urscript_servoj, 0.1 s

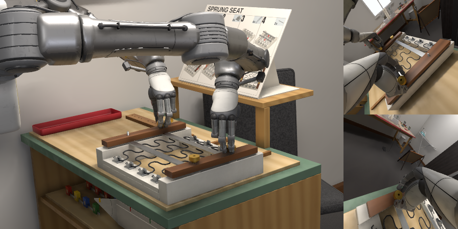R joints 82 31 -93 49 -82 108 -6, 646 -186 112, 0 1 -100, -78 -62 -1, 30, tips 15 27 134, 26 73 136, 7 74 135, -11 44 71. L joints 85 47 -114 69 -22 53 78, 649 137 110, -1 1 -100, 25 97 1, 30, tips 15 -27 134, 26 -74 135, 7 -73 135, -11 -43 71. Torso joints 751. Base. Camera -288 -1266 592, 55 79 -26, 81 -58 -5
servoj([1.4299, 0.5379, -1.6170, 0.8584, -1.4287, 1.8828, -0.1046]) # right
rq_move(180) # right
set_thumb([0.015, 0.027, 0.134]) # right
set_index([0.026, 0.073, 0.136]) # right
set_middle([0.007, 0.074, 0.135]) # right
set_ring([-0.011, 0.044, 0.071]) # right
servoj([1.4914, 0.8155, -1.9961, 1.2124, -0.3854, 0.9200, 1.3649]) # left
rq_move(181) # left
set_thumb([0.015, -0.027, 0.134]) # left
set_index([0.026, -0.074, 0.135]) # left
set_middle([0.007, -0.073, 0.135]) # left
set_ring([-0.011, -0.043, 0.071]) # left
set_torso([0.751])
set_base([0.000, 0.000, 0.0000])

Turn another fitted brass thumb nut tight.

servoj([1.4938, 0.5765, -1.6916, 1.0871, -1.6081, 1.7861, -0.3968]) # right
rq_move(181) # right
set_middle([0.007, 0.074, 0.136]) # right
servoj([1.5473, 0.9254, -2.0890, 1.4822, -0.3338, 0.4512, 1.7300]) # left
rq_move(180) # left
set_index([0.026, -0.073, 0.135]) # left
set_torso([0.752])
set_base([0.000, 0.000, -0.0001])
